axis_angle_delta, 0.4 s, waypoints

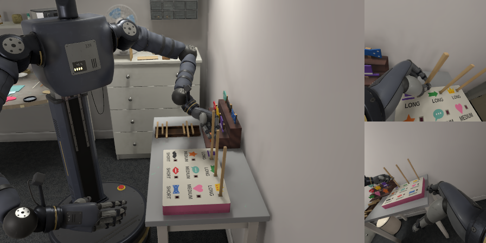R 545 -211 126, -39 80 -46, 88 47 8, 96, tips 15 -12 123, 21 106 124, 4 106 125, -13 107 122, -28 104 102. L 541 270 147, 65 -50 -58, -60 -80 2, 0, tips 16 -38 124, 17 -57 125, 7 -45 63, -10 -43 56, -22 -42 51. Base. Camera 1164 -497 719, -64 62 -46, 70 71 -1

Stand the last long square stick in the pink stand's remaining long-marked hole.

right position: 0.0 0.0 0.0; rotation: -0.89 0.26 -0.38 0.8
left position: 0.0 0.0 -1.0; thumb: 0.2 -1.1 -0.3; index: 0.1 1.0 -0.4; middle: 0.0 0.0 0.0; ring: 0.0 0.0 0.0; little: 0.1 0.1 0.1
base: 0.1 0.0 0.0
